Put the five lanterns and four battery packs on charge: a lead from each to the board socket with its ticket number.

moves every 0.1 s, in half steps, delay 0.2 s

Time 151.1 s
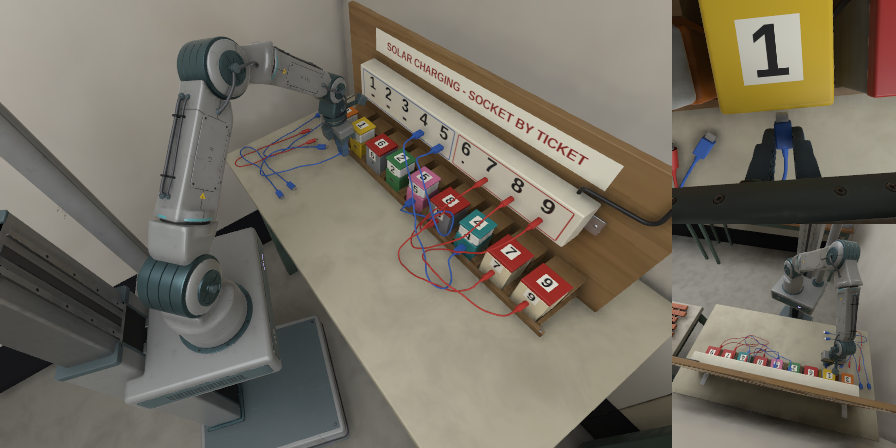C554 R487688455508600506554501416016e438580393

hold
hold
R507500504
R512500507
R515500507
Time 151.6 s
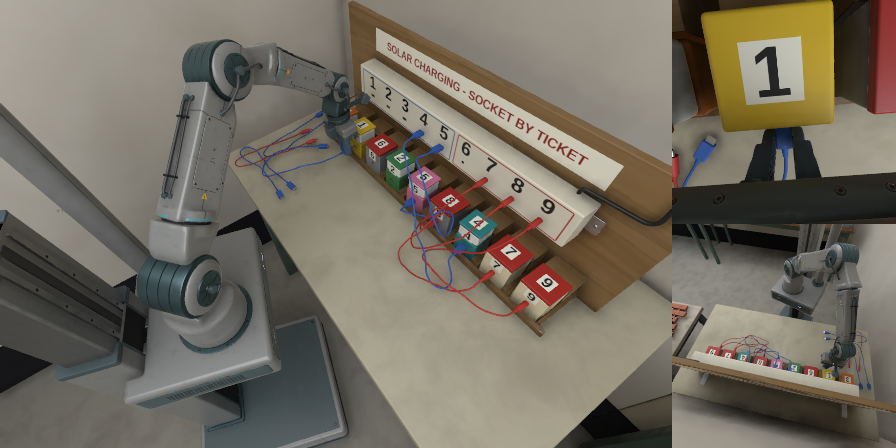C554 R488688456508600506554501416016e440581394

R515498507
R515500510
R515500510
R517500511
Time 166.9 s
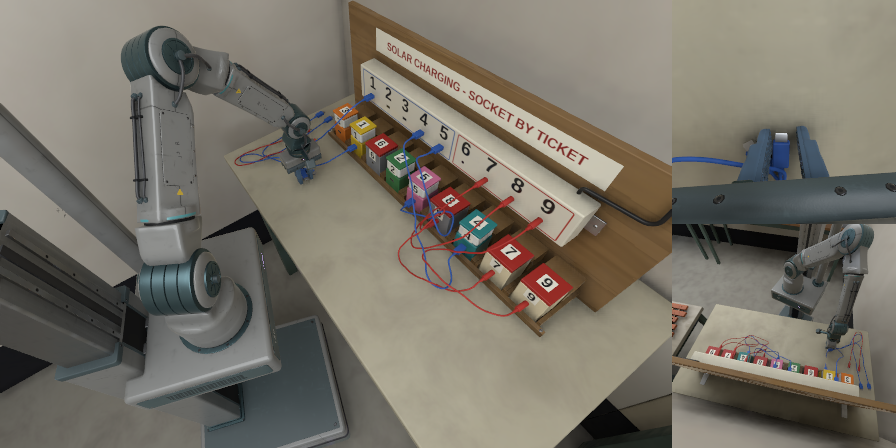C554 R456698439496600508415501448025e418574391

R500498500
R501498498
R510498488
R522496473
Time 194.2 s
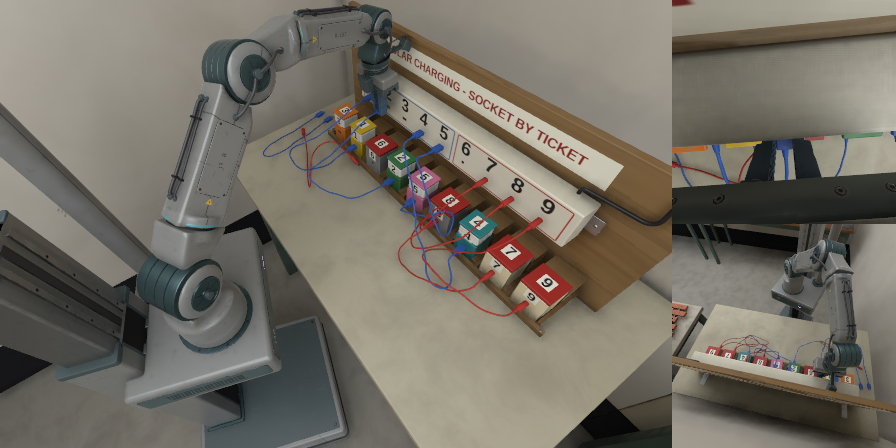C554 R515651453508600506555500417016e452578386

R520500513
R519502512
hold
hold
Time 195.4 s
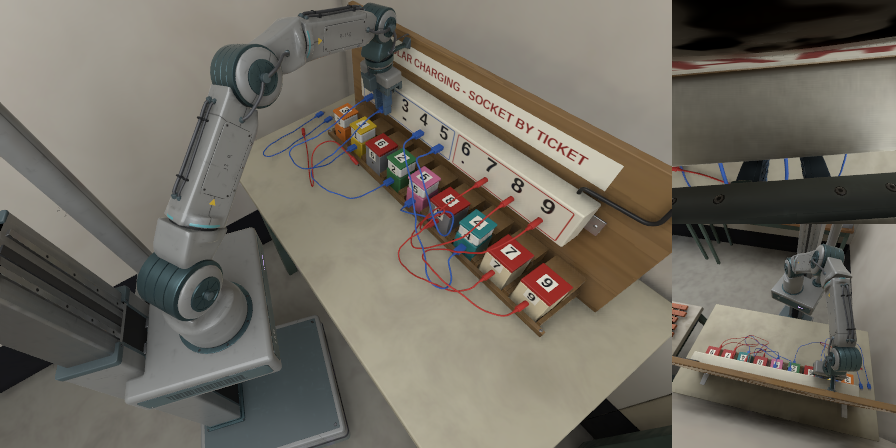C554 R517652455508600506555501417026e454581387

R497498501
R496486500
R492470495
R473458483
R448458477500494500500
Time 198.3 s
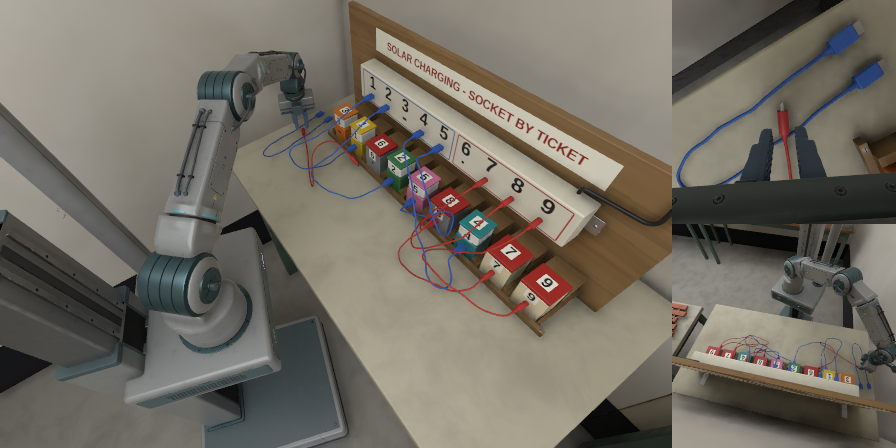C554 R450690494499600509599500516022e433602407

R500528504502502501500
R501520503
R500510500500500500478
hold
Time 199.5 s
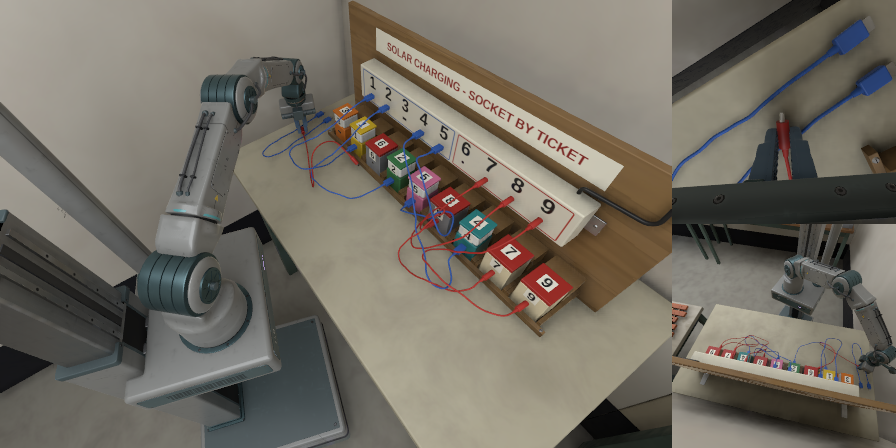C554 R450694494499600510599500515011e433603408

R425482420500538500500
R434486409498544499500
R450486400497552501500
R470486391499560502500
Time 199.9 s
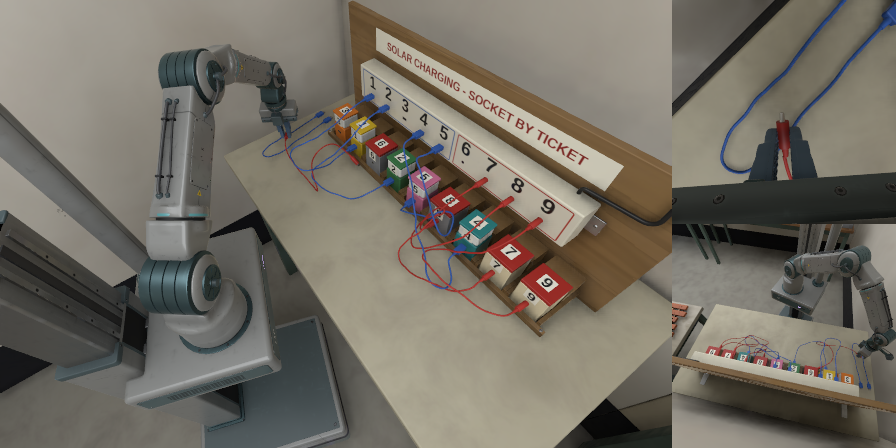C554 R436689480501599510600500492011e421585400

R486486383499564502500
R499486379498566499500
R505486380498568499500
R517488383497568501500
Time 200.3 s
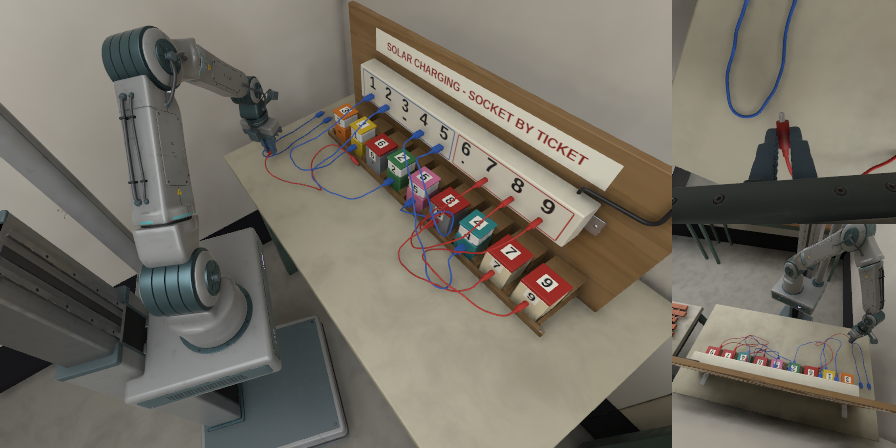C554 R428686461504599510590501457011e411570387

R535488385497568501500
R557492394500566500500e499468457
R571496403500564500500e509476468
R578498410497560501500
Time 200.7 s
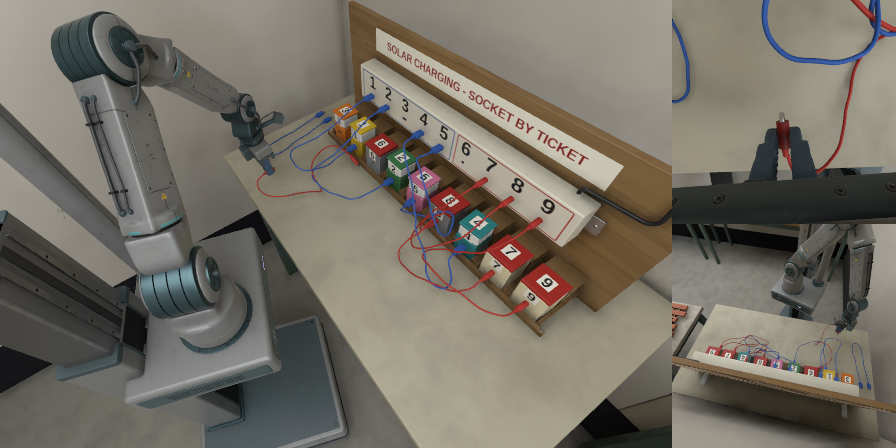C554 R431684436507600506558501419011e407559374

R582496412497560501500
R583496413500560500500
R583496413500558500500
R582498412498556499500
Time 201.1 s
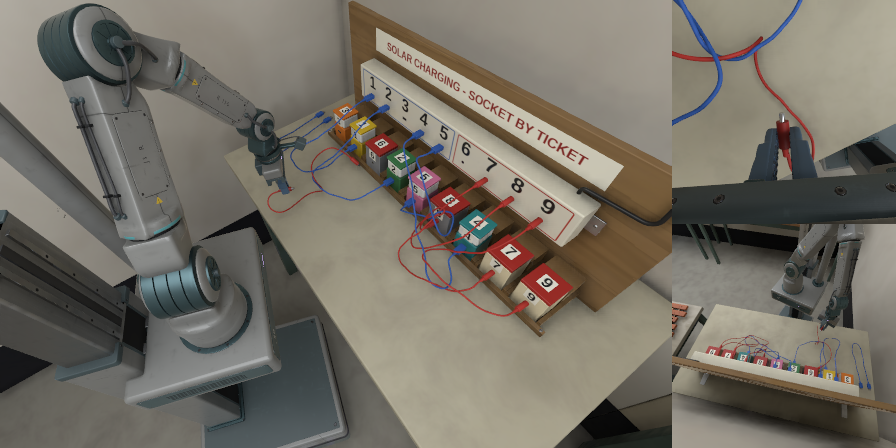C554 R448682412509600502510501400011e410555368

R579498413498556499500
R574500412498550499500
R572502413500542500500
R566502414500536500500
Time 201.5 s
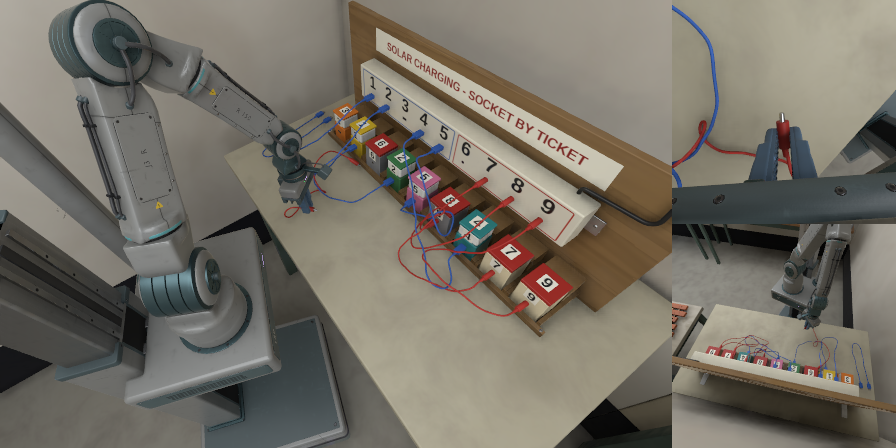C554 R463682396508600498472501404011e418553364

R562504414498532499500e536502495
R558504416498528499500e538504496
R556506415498526499500e544504494
R556504415500526500500e549504493
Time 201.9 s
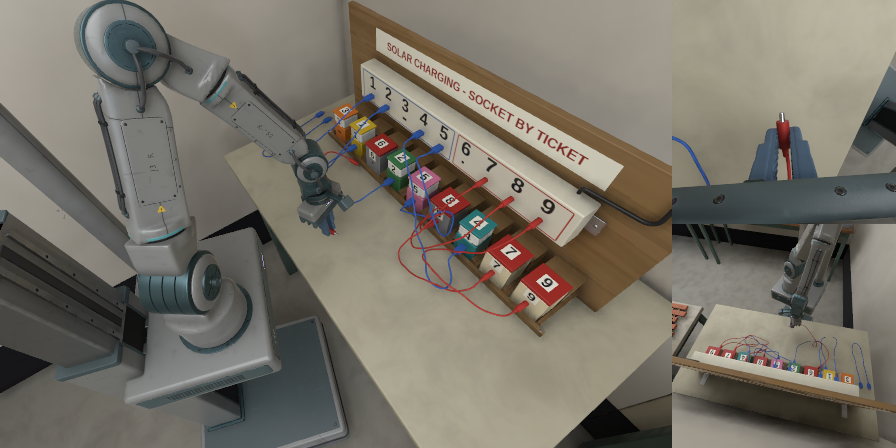C554 R480682375507600496442501419011e427552362

R556504415500526500500
R554506418500526500500
R550506418498524499500
R546506420498520499500
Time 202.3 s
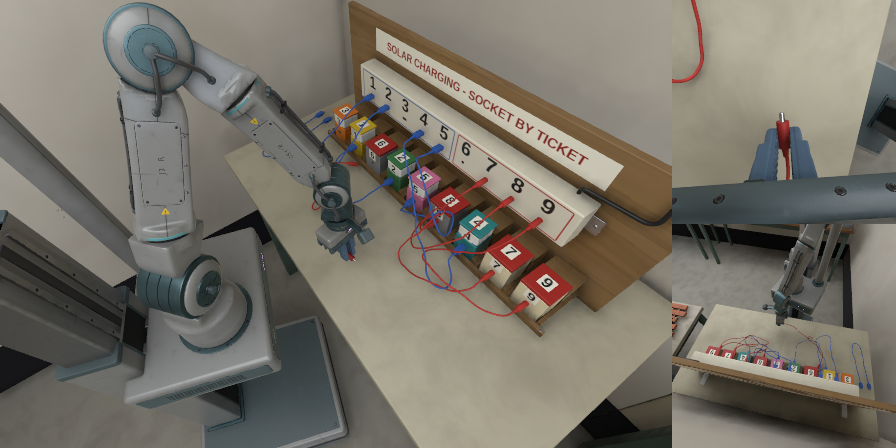C554 R492683356506600494427501432011e437553360

R540506421500516500500
R537506422500514500500
R532506423498512499500
R530508427498512499500
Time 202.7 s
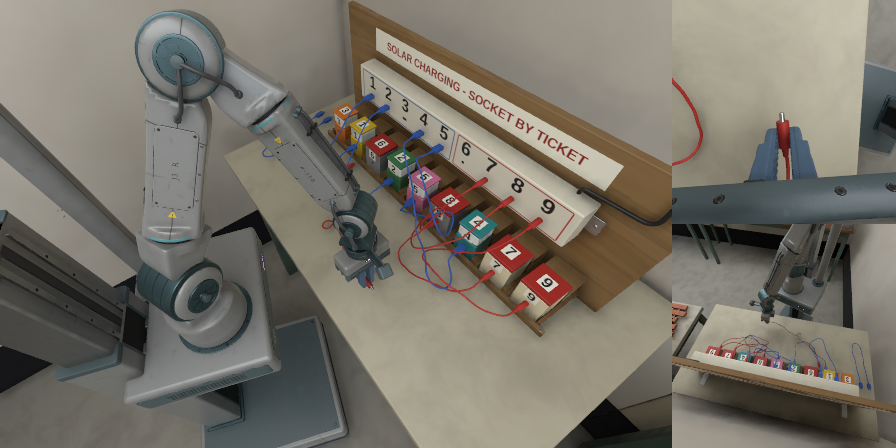C554 R500685341506600493418501442011e448555356

R529508428500510500500
R530508427500510500500
R530506427501510498500
R527506427498510499500
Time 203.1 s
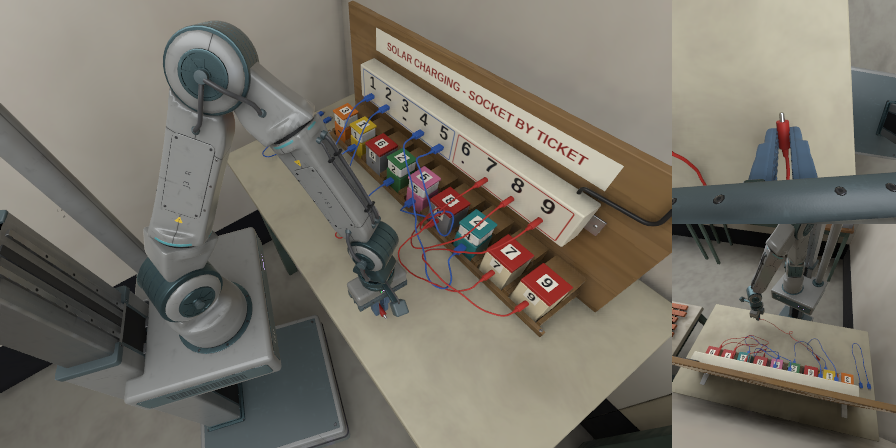C554 R507686324505600492413500450011e458557351

R527506427498510499500
R523506441500508500500
R518504457500506500500
R510502476
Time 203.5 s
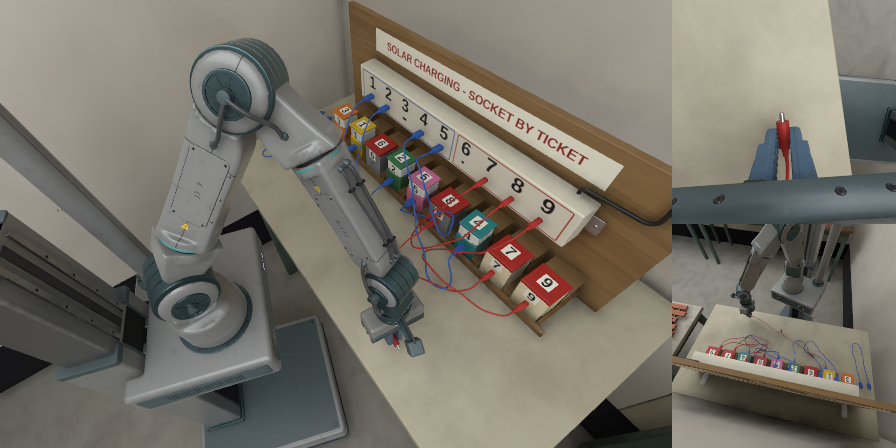C554 R513688309505600492410501457011e467560344

hold
R501500498
hold
hold
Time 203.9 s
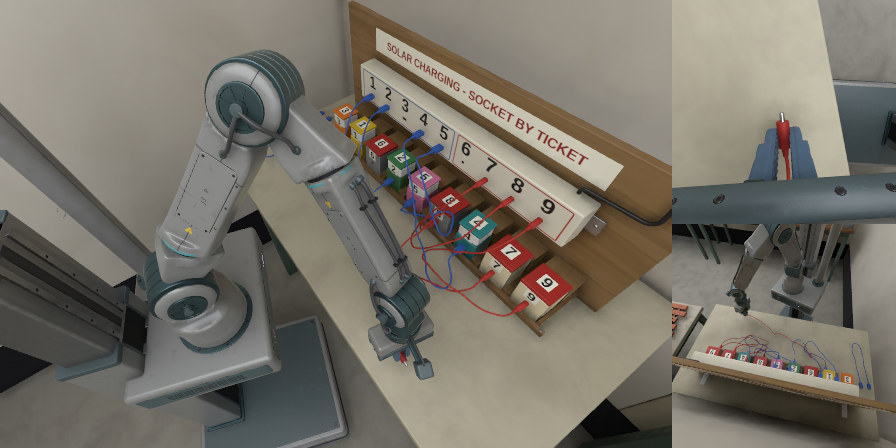C554 R516689300504600492408501460011e471562341

hold
hold
hold
hold
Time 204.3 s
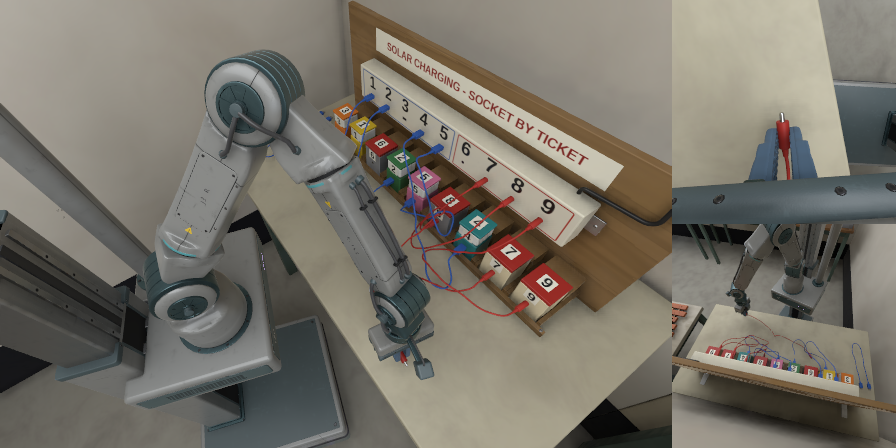C554 R516689300504600491408501460011e471562341

hold
R505500484500502500500
R509500468500504500500e515510491
R513500454500506500500
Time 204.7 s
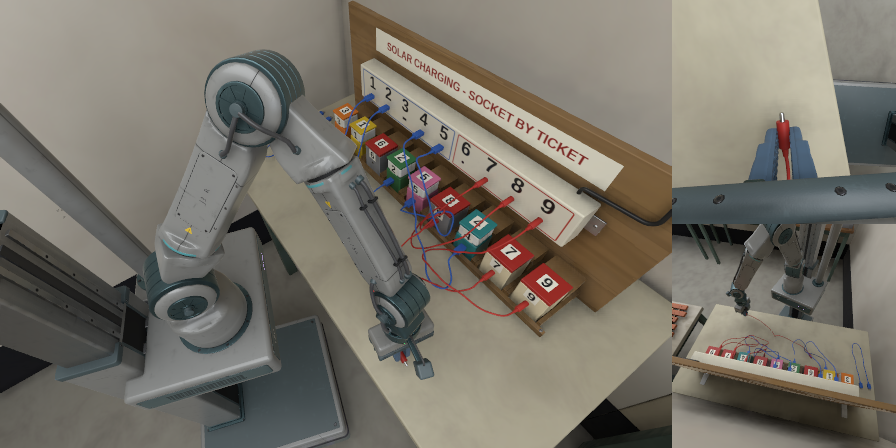C554 R516689301504600491408501460011e471562341

R513500449500506500500
R514500447
R514500447500504500500
R514498455500506500500
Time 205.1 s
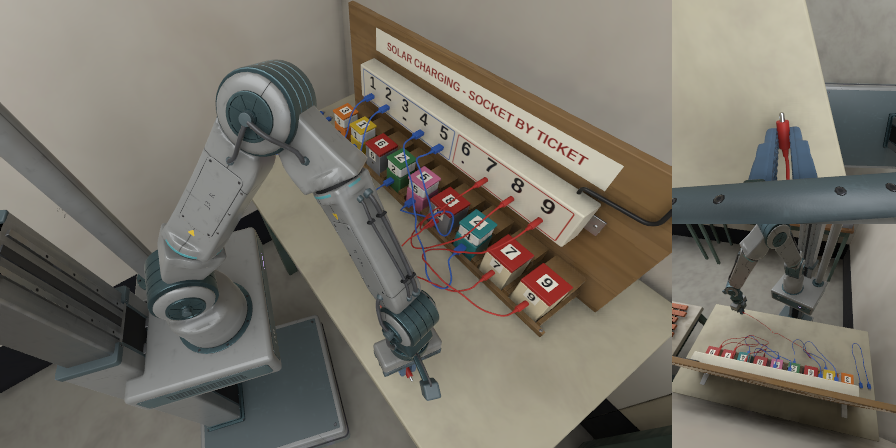C554 R519689292504600491407501464011e475564338

R512500463
R506500475
R502500489
hold
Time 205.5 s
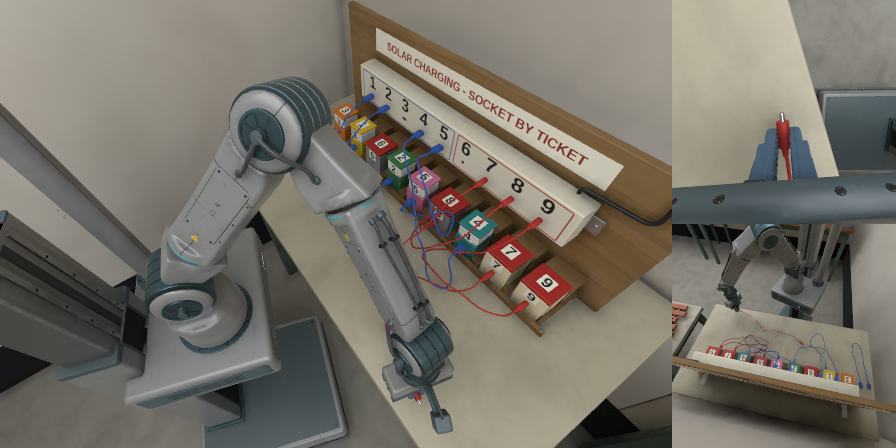C554 R521688283504600491406501466011e479566332

R500500500
R500500500500502500500
hold
hold
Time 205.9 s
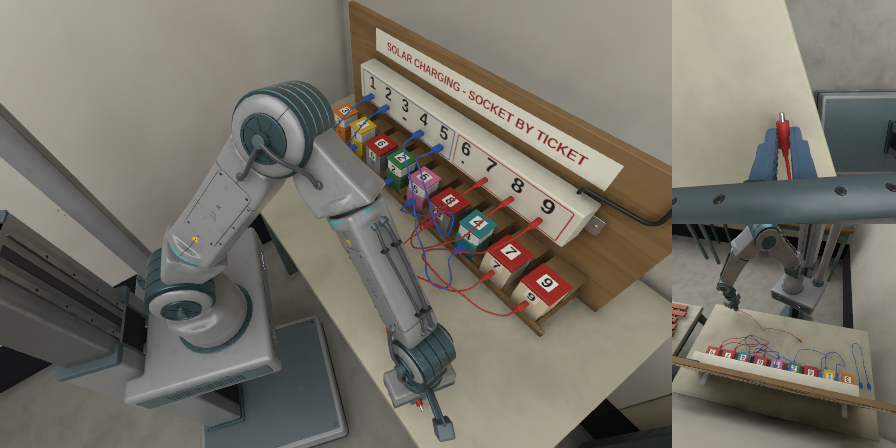C554 R522689281504600491406501466011e479567332

hold
hold
hold
hold
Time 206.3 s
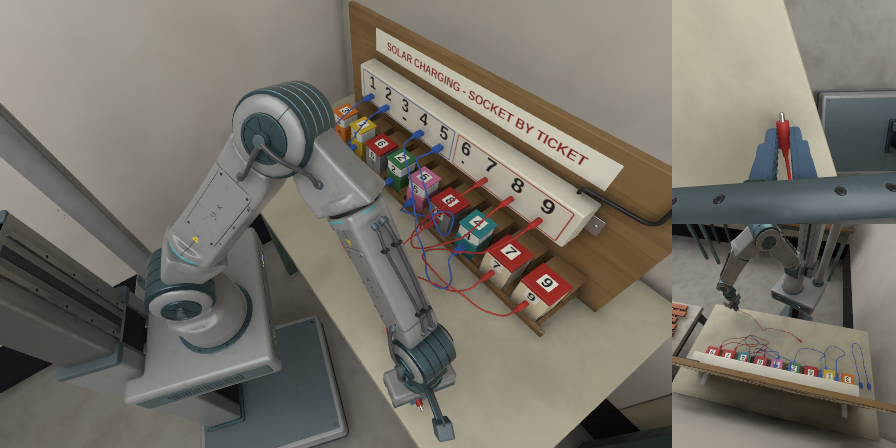C554 R522689281504600491406501467011e479567332

hold
hold
hold
hold
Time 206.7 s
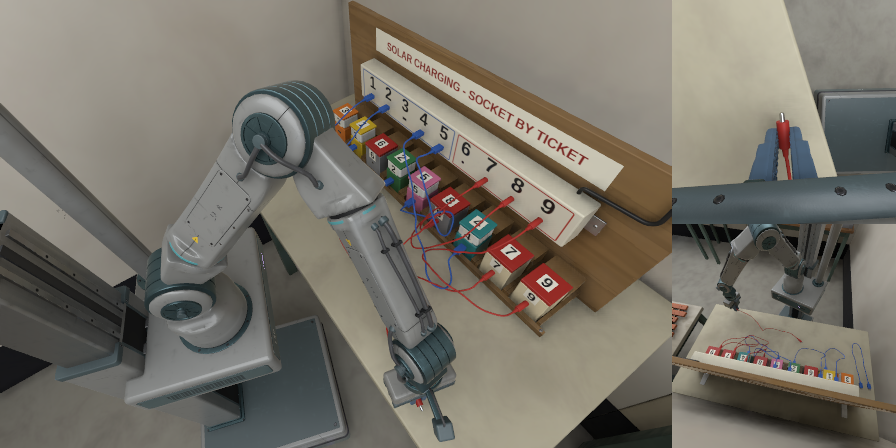C554 R522689281504600491406501467011e479567332

R501490510500494500500
R499478523500486500500
R496458545500474500500
R494440562500464500500
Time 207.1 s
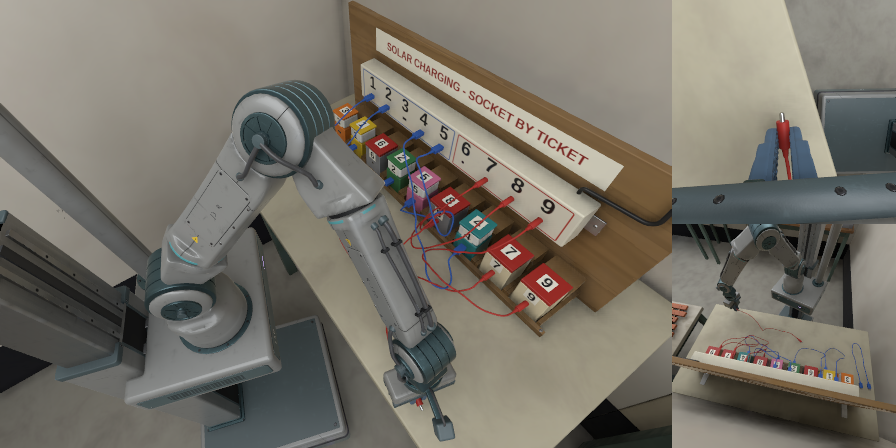C554 R522688281504600491406501466011e479566332

R492428576500456500500
R494426584500452500500
R496430589500452500500
R500438594499452502500
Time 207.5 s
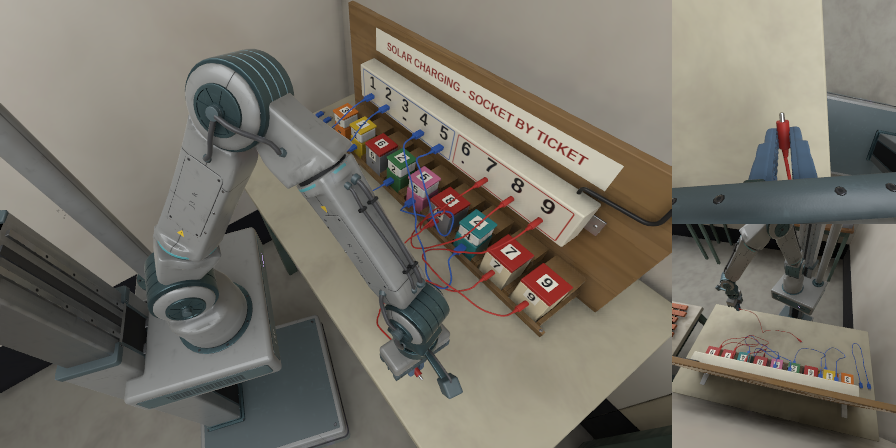C554 R521676294506600492417501444011e466557336

R503448601501450503500
R507456606502450501500
R505462608500450500500e461488509
R506464610500450500500e469492511
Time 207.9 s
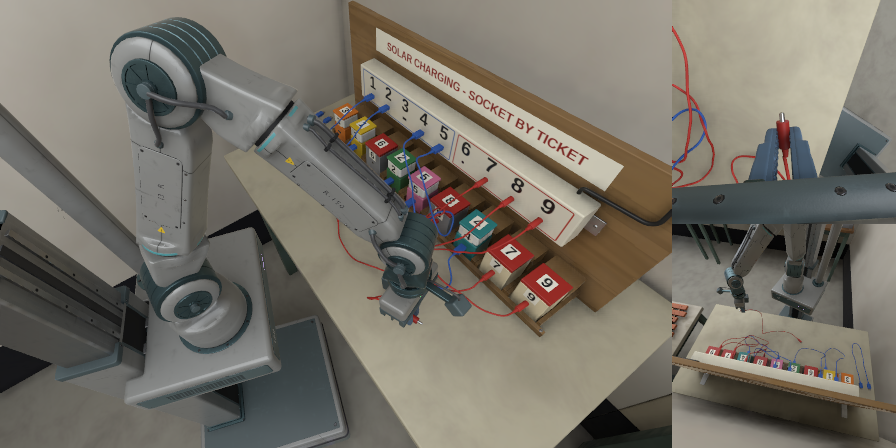C554 R521663314508600495443500418011e450550338

R508466611502450501500e478496512
R510466608502450501500
R512468609500450500500
R516472609501452498500
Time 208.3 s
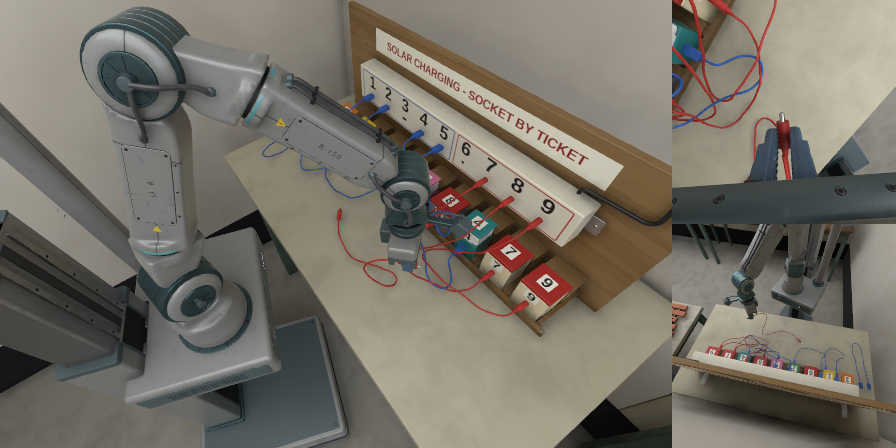C554 R522655338509600498477500403011e443548340

R528480605500454500500
R543490600502454501500
R555502596502458501500
R564508590501462498500
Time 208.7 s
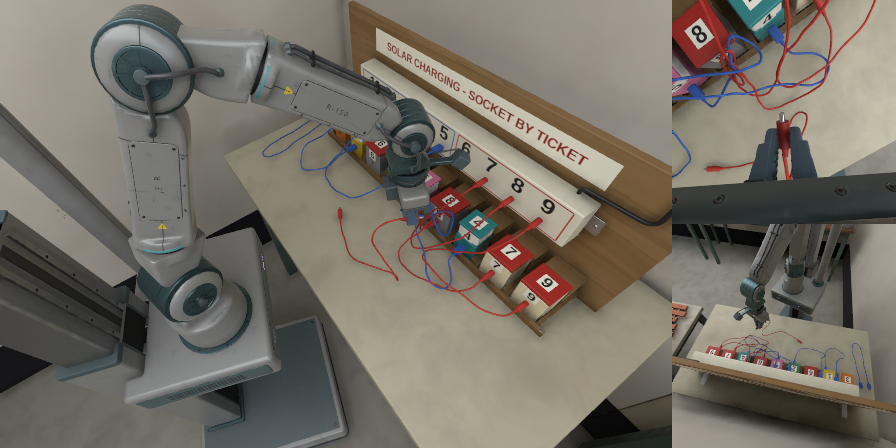C554 R526649361510600501513500401011e444550345

R566510587501462498500
R566510582501464498500
R561508569501472498500
R550506553500482500500
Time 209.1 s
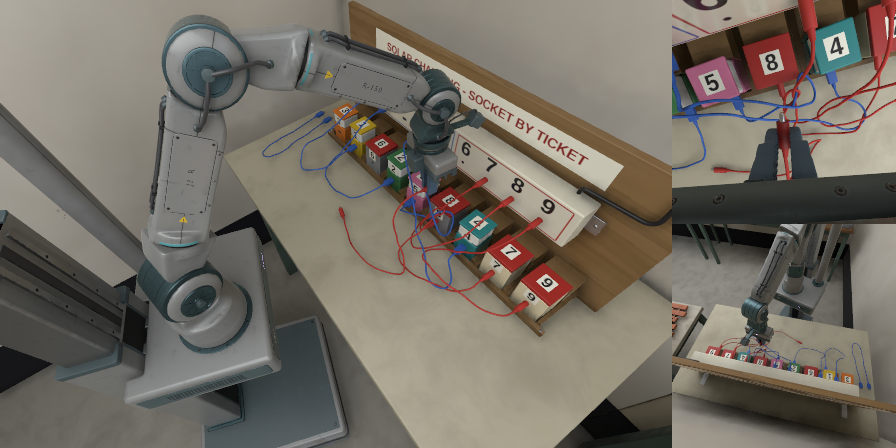C554 R539650381509600504542500409011e456558355

R538504533
R527504522
R517502511503500499500
hold
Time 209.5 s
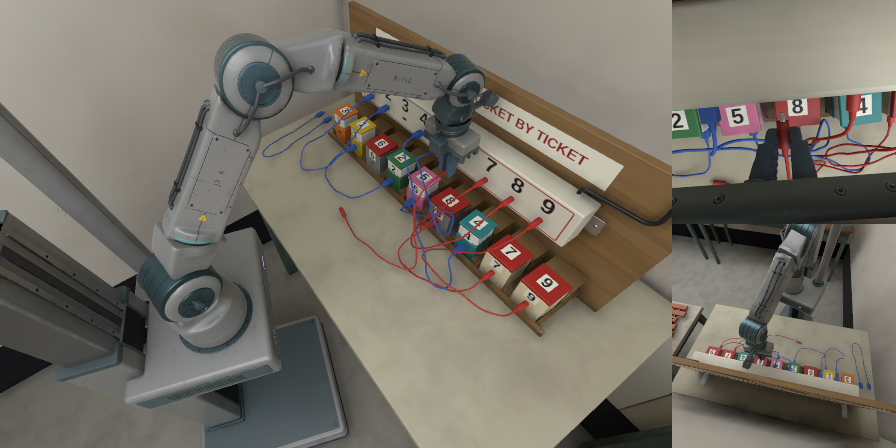C554 R549651392508600505555500416011e466567362

R503498499
hold
hold
hold
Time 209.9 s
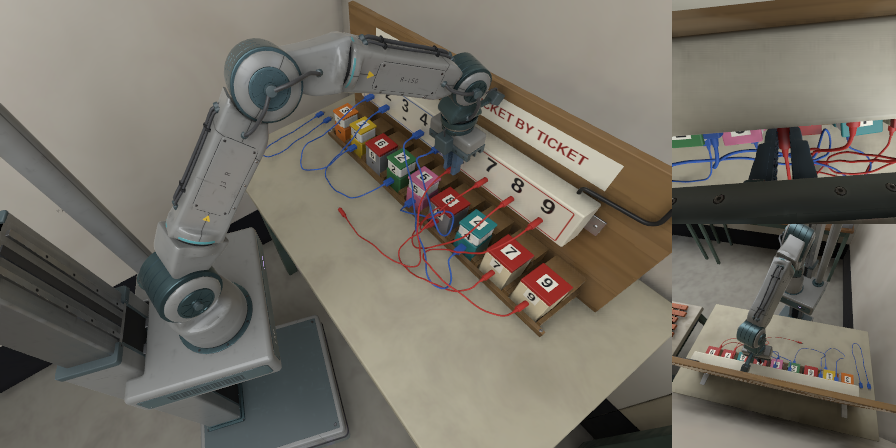C554 R552651394508600506555501416011e468569362

hold
R505500503
R510502506
R514502509
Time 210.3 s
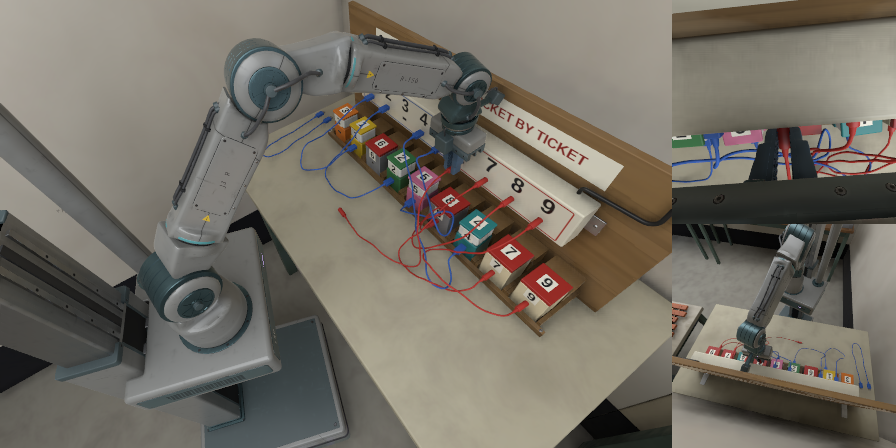C554 R552651394508600506555500416011e468569362

R514500509
R514498509
R516500512
R519502514
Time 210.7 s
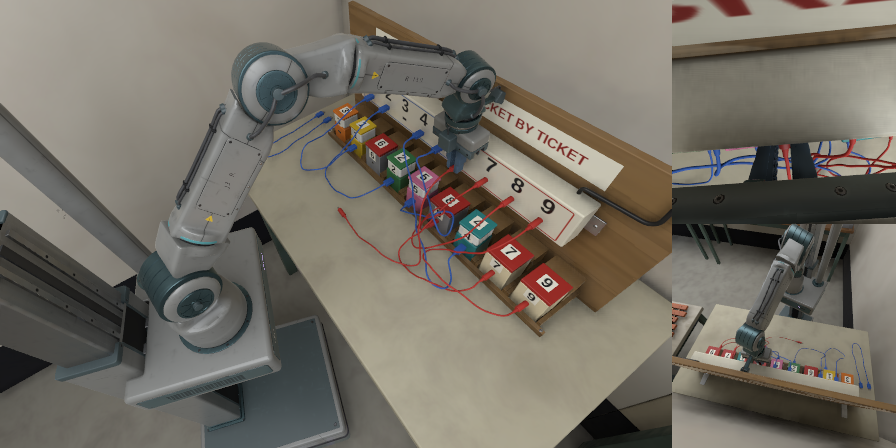C554 R554651395508600505555500416011e470571363

R517504511
R514504509
hold
hold
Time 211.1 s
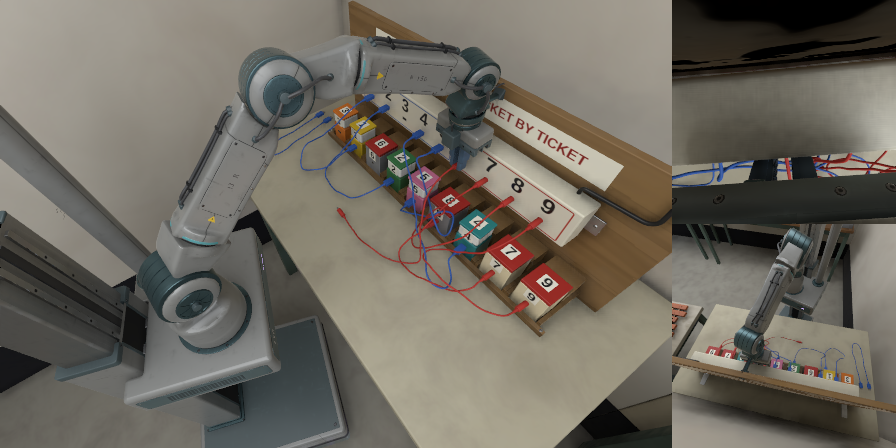C554 R556651396507600505555500416011e472573364

R505502503e491498506
R500500500e486492503
R498500499
R500498500501500498512
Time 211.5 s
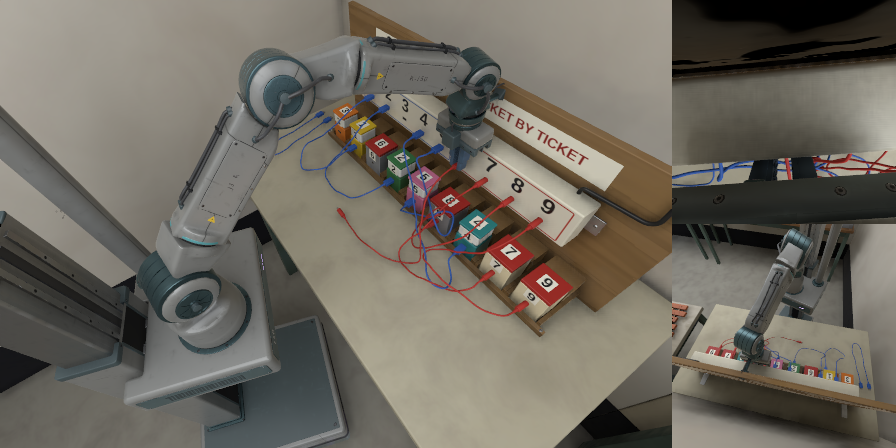C554 R556651396507600505555501416011e471573364

hold
hold
R500500500
R500498500
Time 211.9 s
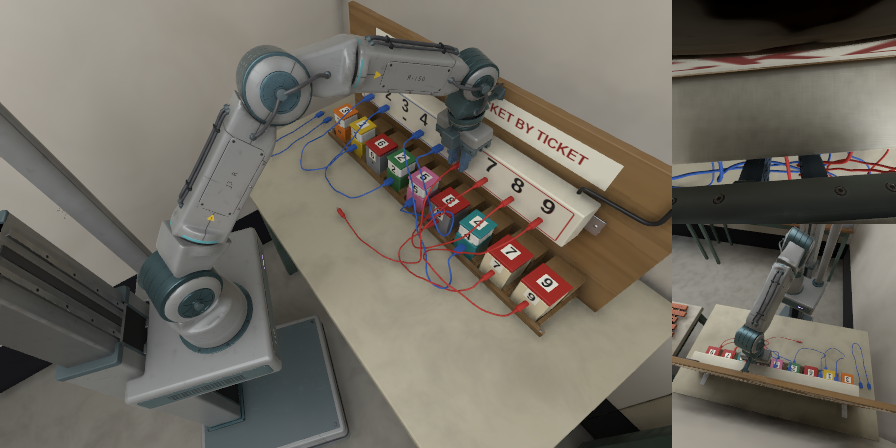C554 R556651396508599506555500416023e470572364

R497486498
R492470495
R471460482500498500500
R446462473499492502500
R419484482500470500500
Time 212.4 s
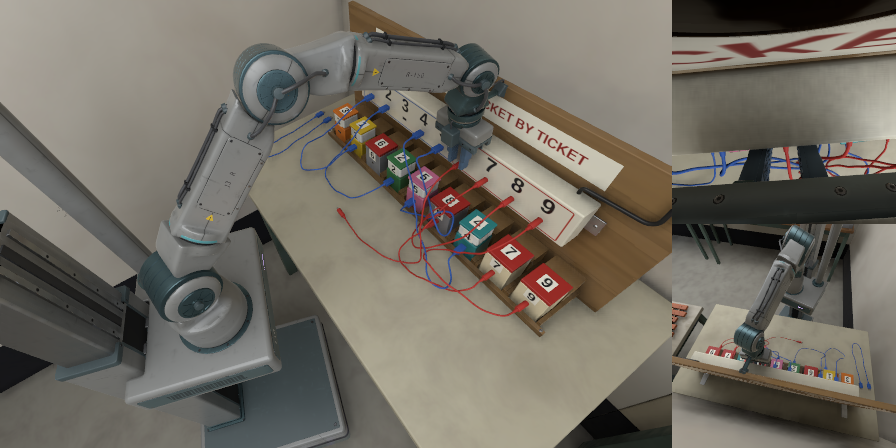C554 R555648396508599506555500416023e469571364

R402514497500446500485
R394532511497434501500
R396536515497430501500
R395538517500428500500
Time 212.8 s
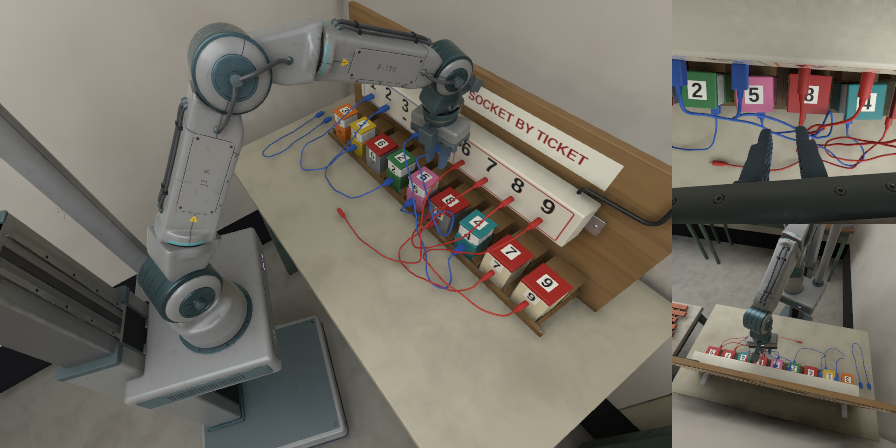C554 R542644393508599507567500426023e458560357

R396538515502428501500
R394536514499428502500
R396538515499430502500
R395538517500430500500
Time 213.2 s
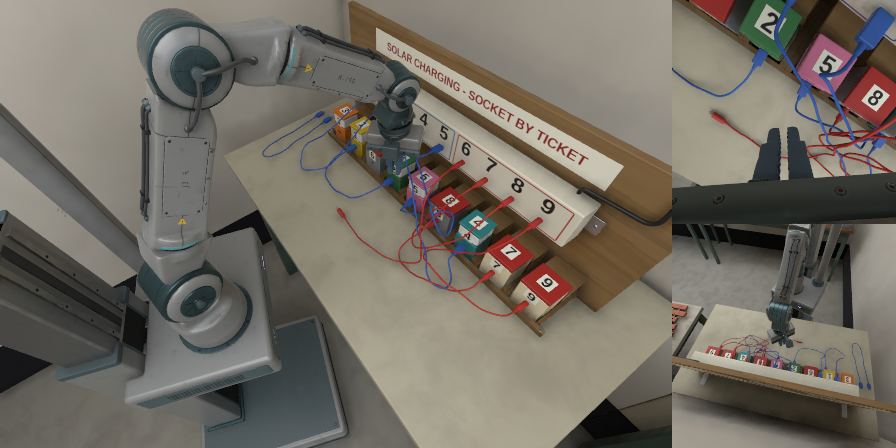C554 R517653396503599510597499475007e448553351

R398540516500430500500
R407554512500436500500
R424574511499448502500e503508525
R455590507499470502500e523522543
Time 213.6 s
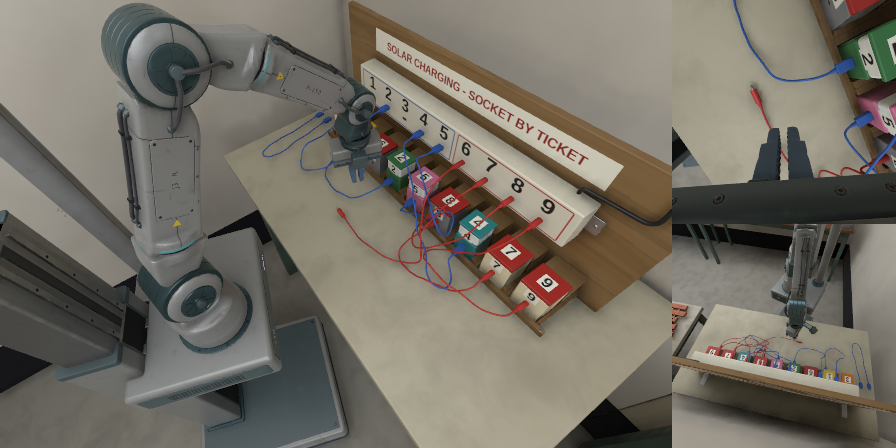C554 R495661400499600509596499527007e443550348

R484596507e537532550
R498576503
R499548502
R497520501
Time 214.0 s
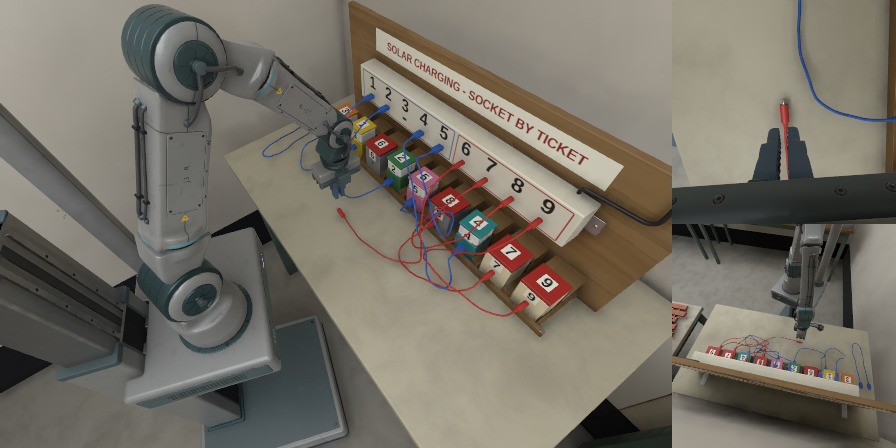C554 R484679402496600508586499550007e447554356

R499506502
hold
hold
R500500500500500500520
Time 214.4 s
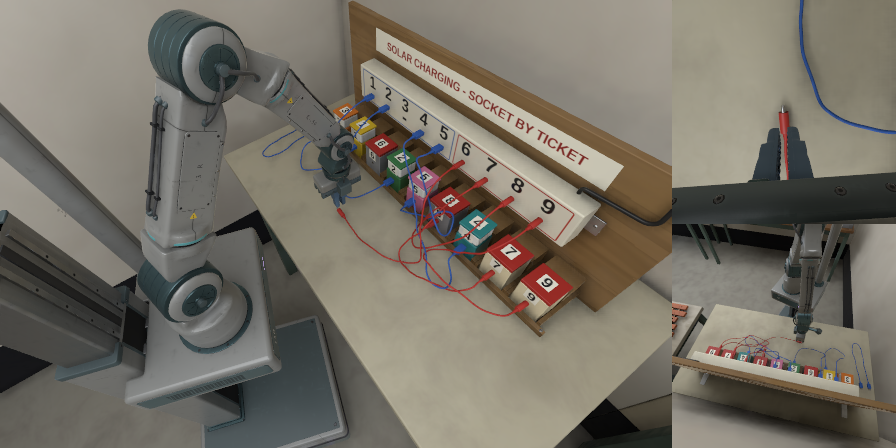C554 R484686403496600508587499550007e450557359

hold
hold
hold
R501500498
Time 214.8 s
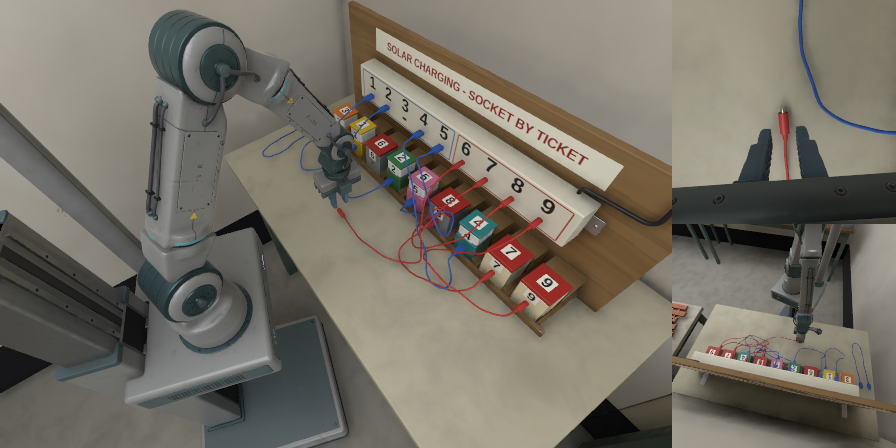C554 R484686403496600508587499550024e450557359

R503508492
R505520489502500501500
R504536493
R501546498
R498542503
